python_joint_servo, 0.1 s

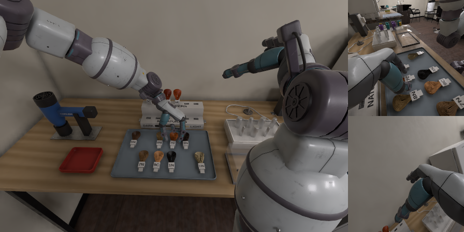R joints 61 -12 -17 139 -7 -89 60, 672 25 402, 62 68 -39, 79 -52 33, 119, tips 21 -14 152, 30 130 154, 6 130 155. L joints -34 136 29 94 -11 49 111, 646 235 34, -43 -12 -89, -32 95 3, 19, tips 21 -31 153, 23 -86 155, 9 -54 93. Torso joints 399. Camera 226 36 541, 71 32 -63, 42 -91 0
right.servo_j([1.072, -0.207, -0.292, 2.420, -0.123, -1.546, 1.044])
right.gripper.move(0.119)
right.move_thumb(0.021, -0.014, 0.152)
right.move_index(0.030, 0.130, 0.154)
right.move_middle(0.006, 0.130, 0.155)
left.servo_j([-0.596, 2.378, 0.511, 1.639, -0.193, 0.860, 1.930])
left.gripper.move(0.019)
left.move_thumb(0.021, -0.031, 0.153)
left.move_index(0.023, -0.086, 0.155)
left.move_middle(0.009, -0.054, 0.093)
torso.move(0.399)

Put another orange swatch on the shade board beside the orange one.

left.servo_j([-0.602, 2.379, 0.512, 1.637, -0.193, 0.857, 1.926])
left.move_thumb(0.022, -0.031, 0.153)
left.move_index(0.022, -0.086, 0.155)
left.move_middle(0.009, -0.054, 0.092)
